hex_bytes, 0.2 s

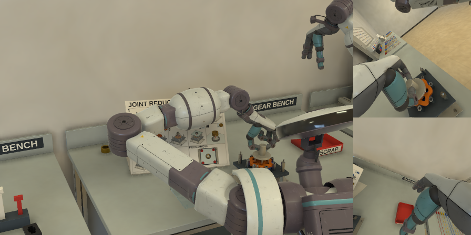R 550 501 1776, 0 100 0, -14 0 99, 119, tips 21 -13 152, 30 130 154, 6 130 155. L 352 821 1619, 3 100 1, -96 3 -27, 10, tips 24 -36 133, 26 -78 135, 9 -56 79. Base. Camera 959, 1 39 92, 100 -2 0

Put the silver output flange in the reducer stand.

8008008008008008000008008008008008008008008008008087FE816800800800FFF800800800800800800800800800800800800
